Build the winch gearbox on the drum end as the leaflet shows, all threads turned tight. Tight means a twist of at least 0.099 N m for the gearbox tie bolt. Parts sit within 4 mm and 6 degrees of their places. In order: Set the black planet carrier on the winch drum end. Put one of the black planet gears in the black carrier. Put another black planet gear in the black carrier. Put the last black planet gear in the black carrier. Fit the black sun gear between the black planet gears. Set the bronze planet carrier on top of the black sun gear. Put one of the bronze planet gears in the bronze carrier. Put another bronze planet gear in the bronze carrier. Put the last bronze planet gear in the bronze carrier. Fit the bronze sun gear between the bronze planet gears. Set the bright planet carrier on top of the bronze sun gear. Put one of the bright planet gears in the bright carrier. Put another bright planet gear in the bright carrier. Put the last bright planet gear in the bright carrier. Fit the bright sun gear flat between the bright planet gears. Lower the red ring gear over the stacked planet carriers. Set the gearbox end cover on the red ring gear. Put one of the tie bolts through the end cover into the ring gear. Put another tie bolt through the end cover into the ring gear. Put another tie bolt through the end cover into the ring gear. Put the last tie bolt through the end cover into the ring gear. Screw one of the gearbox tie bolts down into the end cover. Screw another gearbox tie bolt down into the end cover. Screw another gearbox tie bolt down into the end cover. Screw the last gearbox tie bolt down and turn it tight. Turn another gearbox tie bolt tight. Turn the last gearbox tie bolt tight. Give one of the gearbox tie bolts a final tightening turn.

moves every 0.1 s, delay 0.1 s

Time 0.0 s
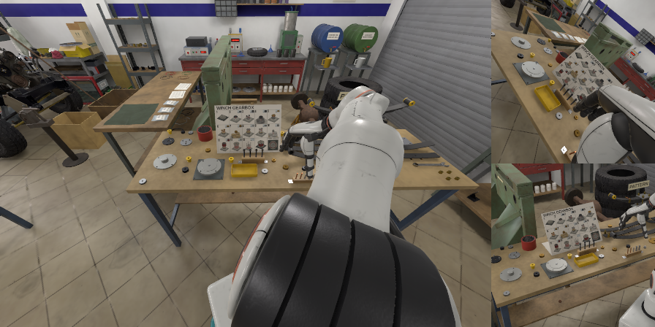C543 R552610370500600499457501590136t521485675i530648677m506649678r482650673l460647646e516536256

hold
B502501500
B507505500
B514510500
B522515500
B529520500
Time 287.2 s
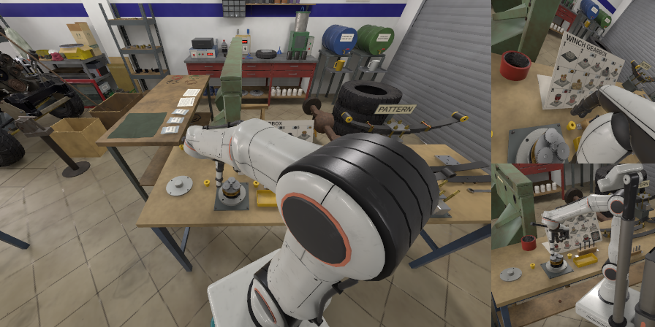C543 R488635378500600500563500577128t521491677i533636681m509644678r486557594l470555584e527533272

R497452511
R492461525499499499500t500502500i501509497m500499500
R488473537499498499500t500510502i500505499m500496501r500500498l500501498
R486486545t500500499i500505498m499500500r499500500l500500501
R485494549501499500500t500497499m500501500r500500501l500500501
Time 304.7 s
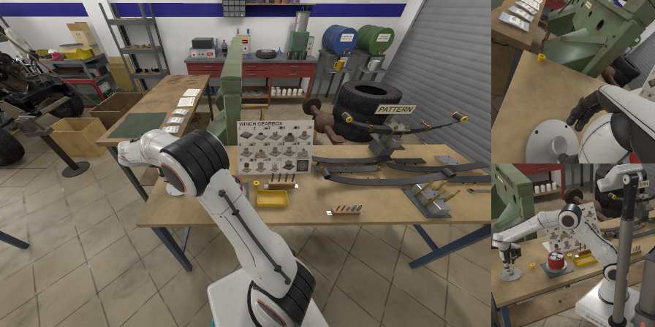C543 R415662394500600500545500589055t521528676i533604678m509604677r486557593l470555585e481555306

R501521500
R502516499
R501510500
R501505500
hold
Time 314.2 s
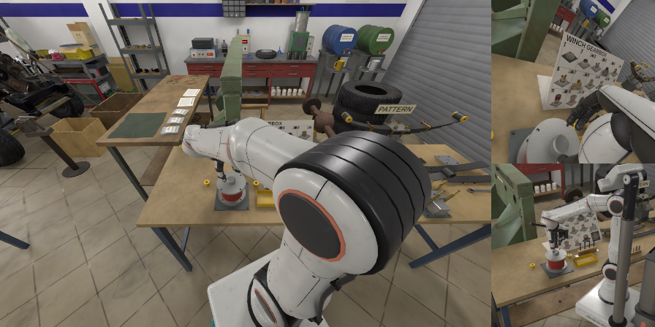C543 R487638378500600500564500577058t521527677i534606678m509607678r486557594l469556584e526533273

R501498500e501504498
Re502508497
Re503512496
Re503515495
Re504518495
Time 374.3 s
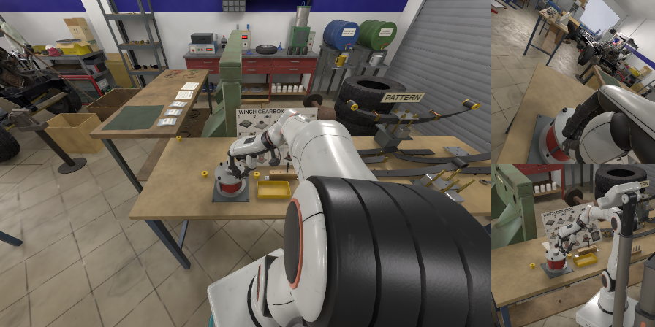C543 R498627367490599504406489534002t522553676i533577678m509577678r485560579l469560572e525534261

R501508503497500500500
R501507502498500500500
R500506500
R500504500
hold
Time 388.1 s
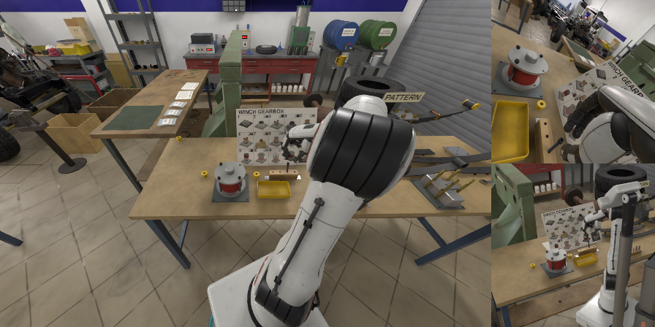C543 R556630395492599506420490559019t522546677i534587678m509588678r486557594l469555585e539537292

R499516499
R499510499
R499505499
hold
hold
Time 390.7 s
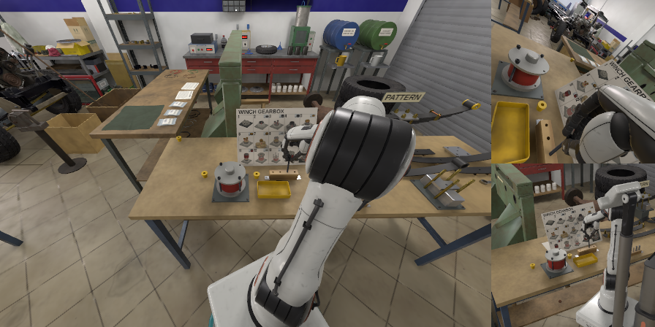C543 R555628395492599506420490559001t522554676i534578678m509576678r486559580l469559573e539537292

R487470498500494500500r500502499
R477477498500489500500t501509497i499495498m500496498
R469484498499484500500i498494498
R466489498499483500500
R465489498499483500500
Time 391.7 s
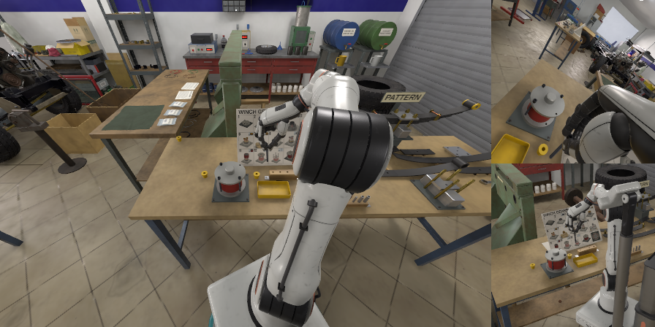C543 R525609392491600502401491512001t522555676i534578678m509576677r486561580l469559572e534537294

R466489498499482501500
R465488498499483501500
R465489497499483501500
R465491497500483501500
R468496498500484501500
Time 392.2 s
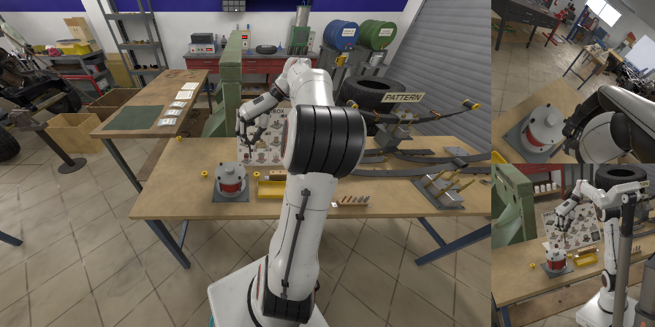C543 R506603391491600499403491479001t522555676i534578678m509576677r486561580l469559572e531538300

R477507498499488501500
R488517498499494500500
R496514498
R499504499500500501500
hold
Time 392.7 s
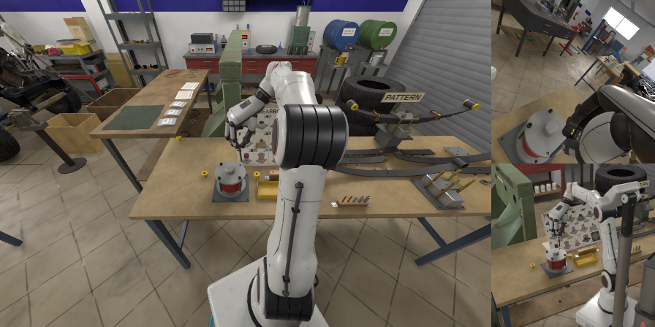C543 R498608390492600497407491465001t522555676i534578678m509576677r486561580l469559572e528540305

hold
hold
hold
R501499499
R501499498
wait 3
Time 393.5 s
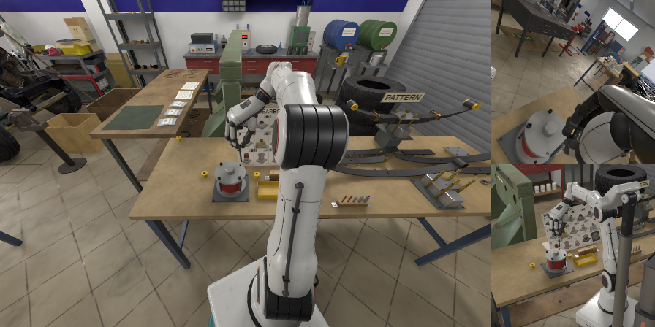C543 R498608390491600497407490465001t522555676i534578678m509576677r486561580l469559572e528540305

R501499500499500501500
R502499500497500503500
R503500500496500503500
R503500501497500503500
R502500500497500503500
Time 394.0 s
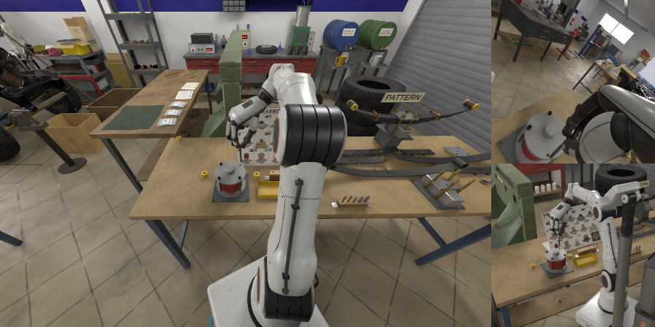C543 R498608390487599493407486466001t522555676i534578678m509576677r486561580l469559572e529541308

R501499500496500503500
R502500500496500503500
R502500500497500503500
hold
hold
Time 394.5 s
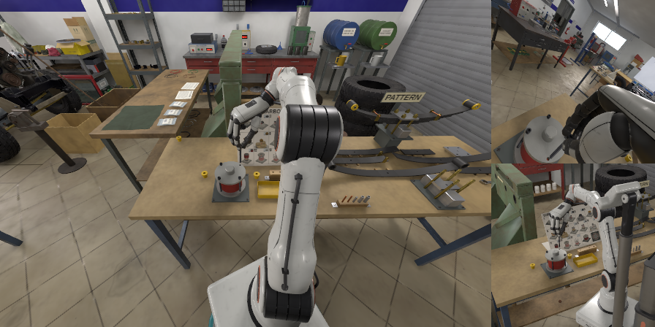C543 R499608390482597487408478467001t522555676i534578678m509576677r486561580l469559572e530543312

hold
hold
R500503498
R500506498
R500507498
R500505499
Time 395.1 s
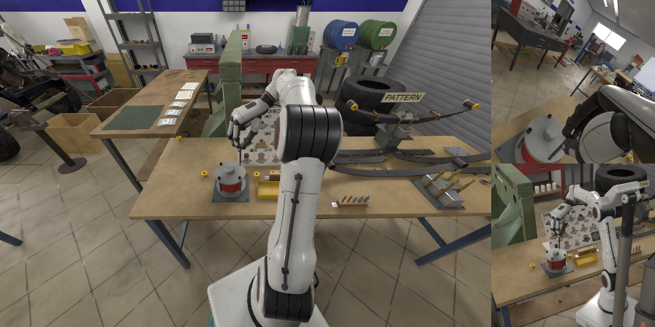C543 R499609390482597487408479467001t522555676i534578678m509576677r486561580l469559572e530543312

R500505499
R500505499
Ri498493498m499497499
hold
hold
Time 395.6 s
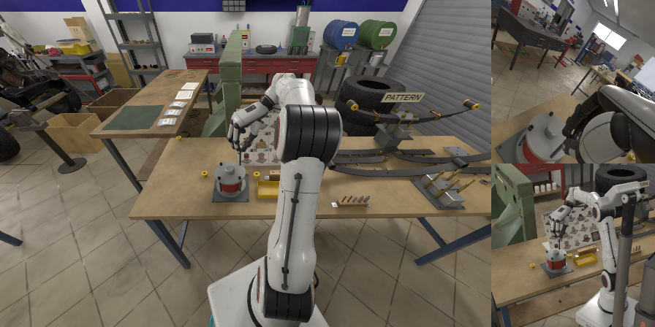C543 R499612390482597487408478467001t522555676i534578678m509576677r486561580l469559572e530543312

R500504499t501505499i499495498m500499500
R500509500499500500500
R500512500
R500514500t501507498m500497499
R500518499
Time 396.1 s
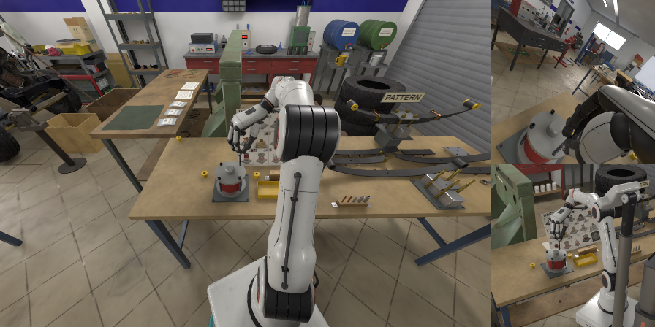C543 R499616390482597486408478467001t521554676i534577678m508576678r486561580l469559572e530544313

R500521498
R500521498
R500517499t501508498i499495498
R500510499t501509498i498494498
Rt502510497m500496498
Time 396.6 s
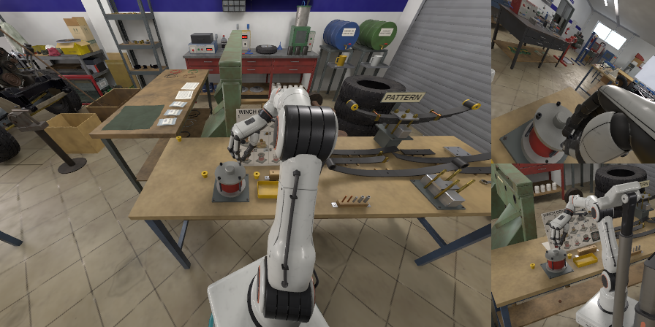C543 R498627390482597485408478467001t521554676i534577678m508576678r486561580l469559572e530545316

Rt502508497m500497498
Rt501506498i499495498m500498499
Ri499494498
R500499499501500500500
R500499499502500499500i499495498
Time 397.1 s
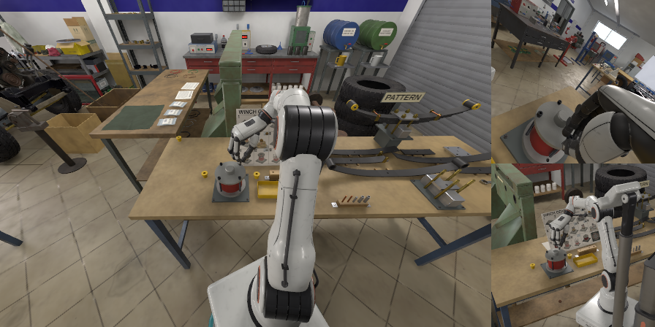C543 R498627390482597486408478467001t522554676i534577678m509576678r486561580l469559572e530545316

R500498498502500499500
R500498498502500499500
R500499499502500499500
R500499499502500499500
hold
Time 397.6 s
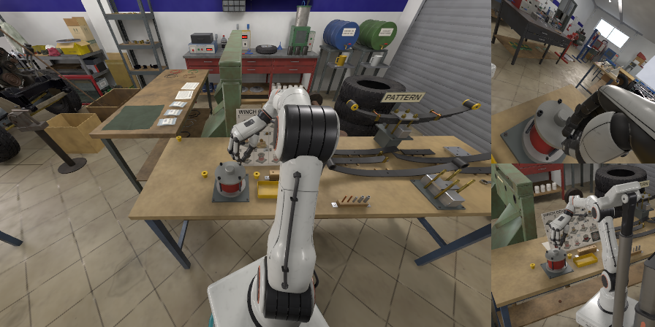C543 R498627390484598489408481466001t521554676i534577678m509576678r486561580l469559572e530544314

hold
hold
R499503498501500499500
R499506498501500498500
R499506498501500498500
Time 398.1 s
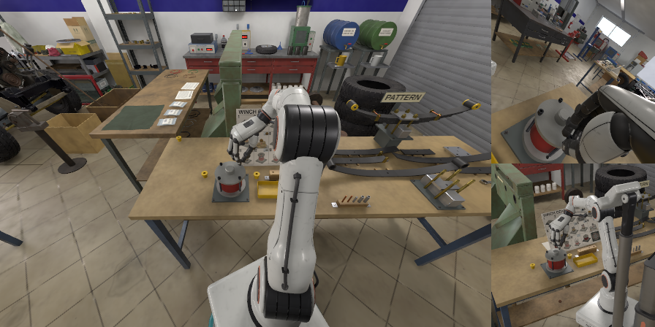C543 R498628390485598491408483466001t521554676i534577678m509576678r486561580l469559572e530544313

R499505499
R499504499
R500504499
hold
hold
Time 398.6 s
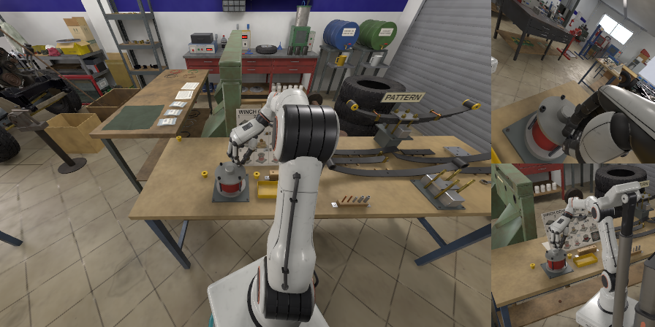C543 R498631390487599491407484466001t521554676i534577678m509576678r486561580l469559572e529544313

hold
hold
R500500499t501505499i499497499
Rt500502500i500499500m500499500
Rt500499500i500501500m500501500
Ri500501500m500502500
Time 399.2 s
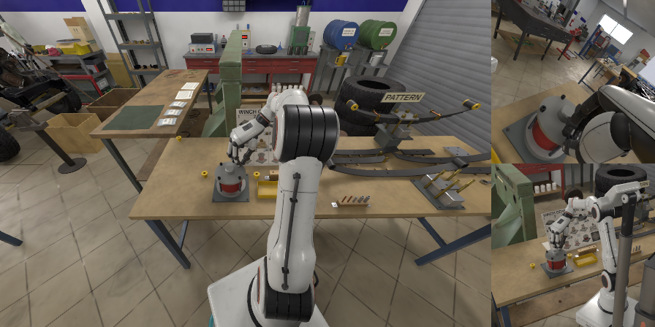C543 R498632390486599491407484466001t521554677i534577678m509576678r486561580l469559572e529544313

Rt500498500i500502500m500503500
Rt500498500i500502500m500503500
Rt500495500i500506500m500508500r500499502l500499502
Rt500495500i499507500m500508500r500496505l500500504
Rr500497509l500499505
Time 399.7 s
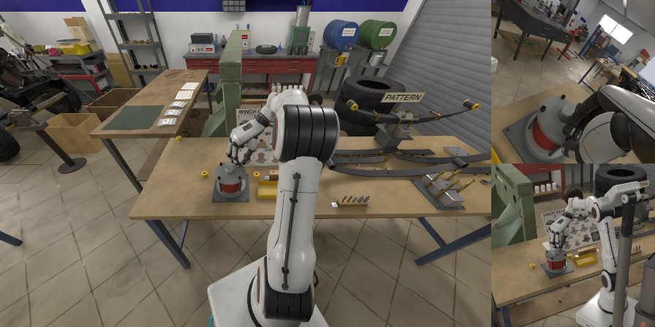C543 R498632390486599491407484466009t521550677i534581678m509581678r486560580l469559573e529544313

Ri500502500r500499506l501497508
Rr500500503
Rr500500503l501499503
Rr500499504l501500502
Rr500500503l501500502
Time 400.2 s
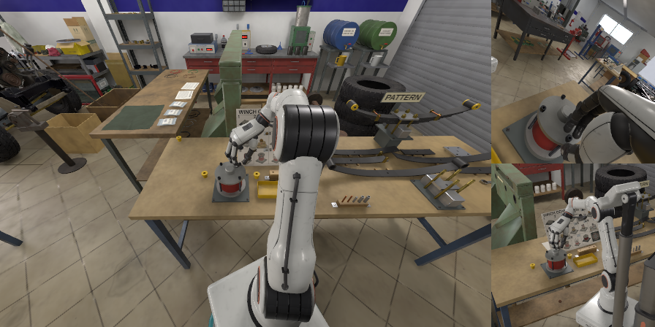C543 R498632390486599491407484466018t521547677i534587678m509587678r486557589l469556582e529544313

Rr500500503
Rl500499501
R500494499
R500489499501500499500
R499490499503500498500
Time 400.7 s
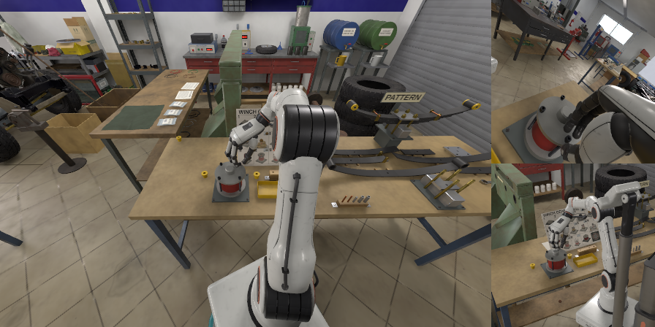C543 R498631390486599491407484466018t521547677i534586678m509587678r486557593l469555584e529544313

R497494499504500498500
R498497499503500498500
hold
R500500499
hold
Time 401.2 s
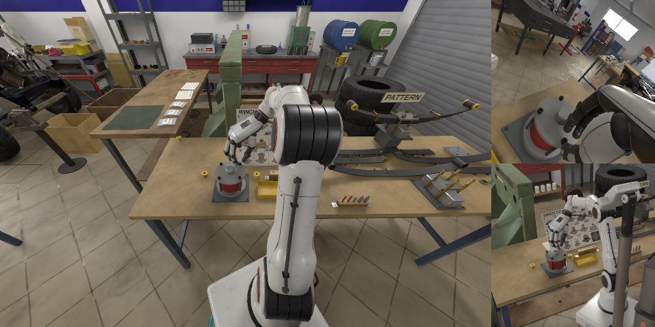C543 R497628390490599496407489465018t521547677i534586678m509587678r486557593l469555584e528542309

R500498499
R501493499
R501488499
R500486499
R500487499
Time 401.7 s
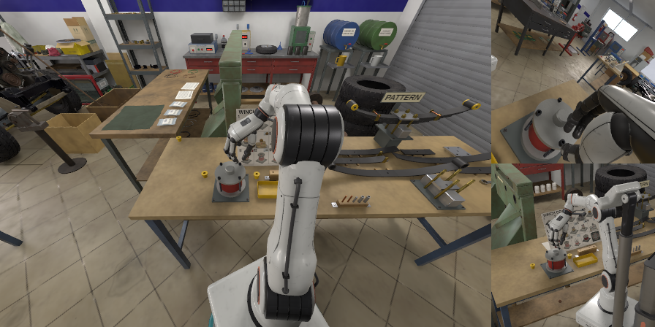C543 R497625390490599496407489465018t521547677i534586678m509587678r486557593l469555584e528542309

R500491499
hold
hold
hold
Rt500498500i500503501m500499499
Rt500485503i499518504m499490492
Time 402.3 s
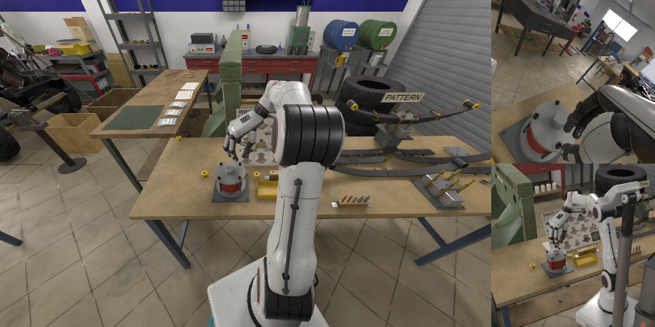C543 R497622390490599496407489465018t521547677i534587678m509587678r486557593l469555584e528541308

Rt500465503i495540503m499474466
Rt500451500i490550498m500476444
Rt501460497i492539495m501490445
Rt501472495i493521495m501500470
Rt500487497m501500490
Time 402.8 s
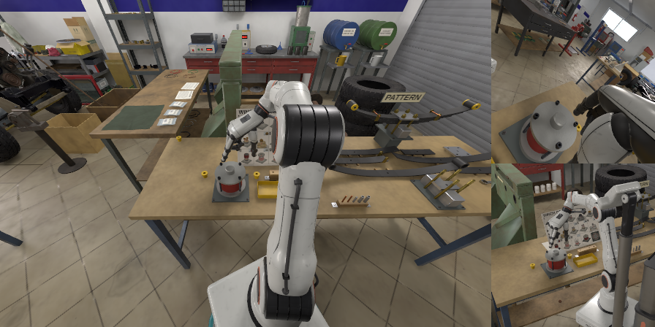C543 R497622390490599496407489465087t522494678i525644678m508561614r486557593l469555584e528541308

Rm501501495
hold
Rt500510501i499495501
R501499499500502500500t500511501i499489501
R501499499500503500500t500512501i500490501
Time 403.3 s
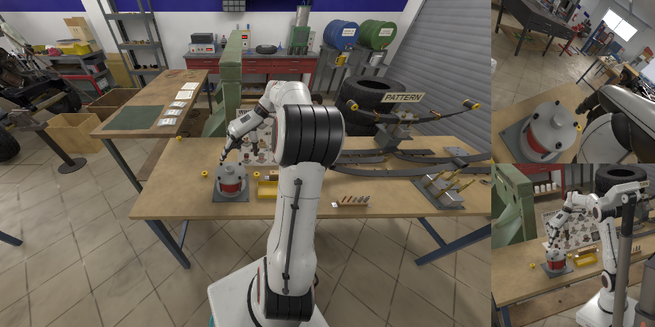C543 R497622390490599496407489465090t521491677i521644677m509562606r486557593l469555584e528541308

R500500499501503500500t500512500i500489500
R500500499501503500500t500512500i500488500
R500499499500504500500t500511500i500487500
R501499499500505499500t500512500i500487500
R501500499501506499500t500511500i500487499
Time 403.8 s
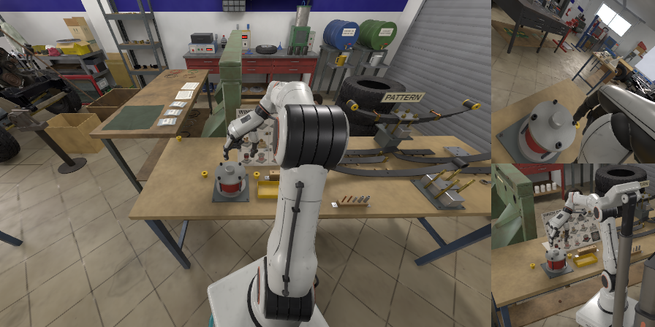C543 R497622390490599497405489472062t521509677i521623678m509562606r486557593l469555584e529540306

R500499499501506500500t500509499i500488492
R501499498500506500500t500508494i501488484
R501499499500506500500t500509487i502488481
R500500499501507499500t501508485i502490488
R500500499501507499500t500503492i502490495
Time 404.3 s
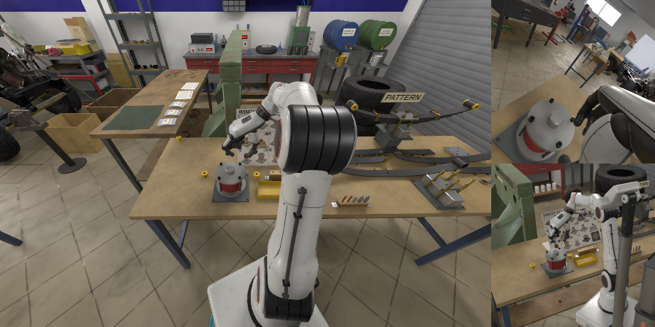C543 R497622390490600498402490483033t522527667i523601659m509562606r486557593l469555584e529539302

R500499498501506500500t501506490i501491499
R501499499501506500500t502510493i501489500
R501500499500506499500t502511495i501495500
R500500499500506499500t501508499i500496500
R500499499501506500500t500505500i500498500
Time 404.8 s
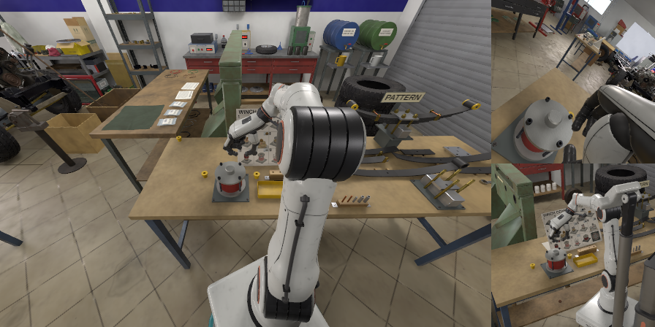C543 R498623390492600499400492496014t524539655i525588657m509562606r486557593l469555584e529537297

R500499499501507500500t500508500
R501500499500507499500t500499499i500497499m499500499
R501499499500506499500t500500499i500499500
R500500499500506500500t500499500
R500500499501506500500t500503499i500498499m500500499r500500499
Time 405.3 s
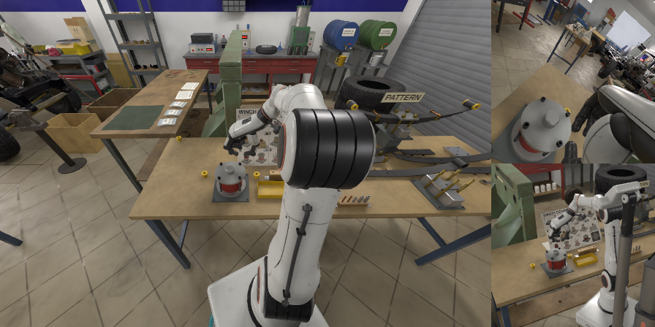C543 R498623390493600500401493508009t524543654i525585657m509562605r486557593l469555584e528536293

R501499499501506499500t500503500i500501500m500500501r500500501
R501499499500506499500i500499500m500500501r500500501
R500499499500506499500t501503499i501497499m500500498r500501498l501501498
R500499499501507499500t500501500i500499500m500501500r500501500l501500500
R500500499501507500500t500501500i499501500m500500501r500500501
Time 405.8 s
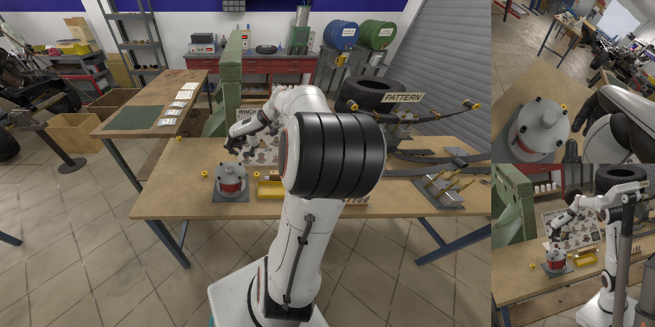C543 R498623390495600501402494520004t524547654i526583656m509562604r486557593l470556583e528535289

R500500499500506500500
R500500499500506499500i500501500
R500500499500506499500
R501499500500506500500
R501499500500506500500
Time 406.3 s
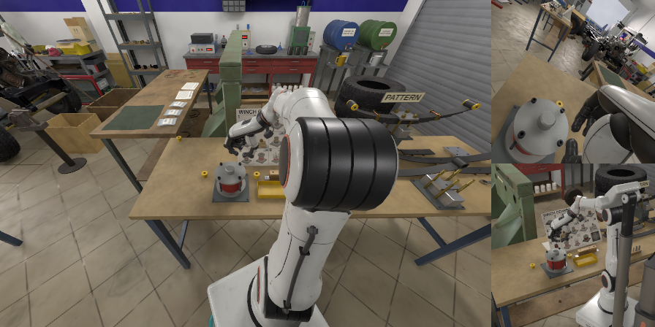C543 R498623390496600501405496532005t524547654i526585656m509562606r486557594l470555584e527534284

R500499499500506499500
R500500499501506499500
R500500499501507499500
R501500499500507500500
R501499500500506500500
